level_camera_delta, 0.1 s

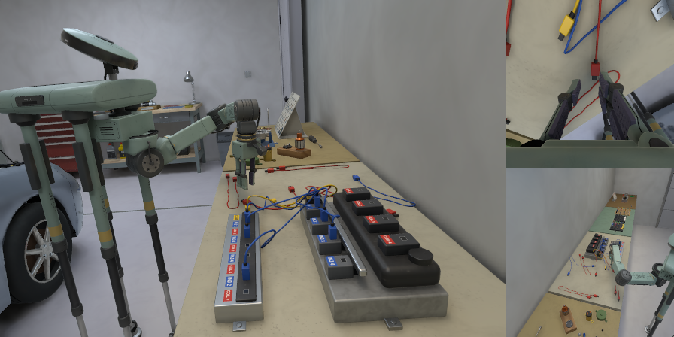R -48 366 1073, -7 99 7, -72 0 -69, 31. Base. Camera 447, -2 29 96, 100 8 0

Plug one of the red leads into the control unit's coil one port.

R501501496501519501500 B500500500
